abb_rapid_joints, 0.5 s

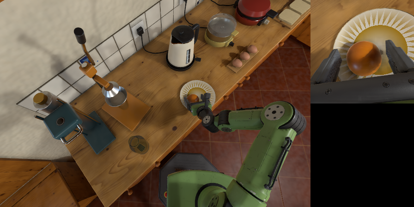R joints 33 73 37 123 -6 -52 131, 504 47 913, 77 23 -60, 24 -97 -6, 85. Torso joints 314. Camera 156 175 1741, 35 10 -93, 5 -100 -8
MoveAbsJ [33.0,73.2,36.5,123.2,-5.7,-52.2,130.7], vmax, fine, tool0;
g_MoveTo 85.3;
Set_torso [313.6];

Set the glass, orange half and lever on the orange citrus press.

MoveAbsJ [32.8,73.3,36.5,123.1,-5.4,-52.2,131.1], vmax, fine, tool0;
g_MoveTo 48.0;
